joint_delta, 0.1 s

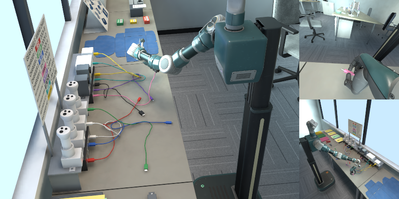R joints 42 17 63 53 -70 -104 147, 325 -601 46, -15 -39 -91, -93 36 0, 0, tips 18 35 106, 19 56 107, 7 43 65, -10 41 57, -21 40 52. Torso joints 734. Base. Camera 497 1341 1168, -5 -82 -57, -99 9 -5

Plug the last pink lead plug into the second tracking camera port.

R492485485546492497475500t501508496i501492496m500501499r500500499l500500500 B500500500
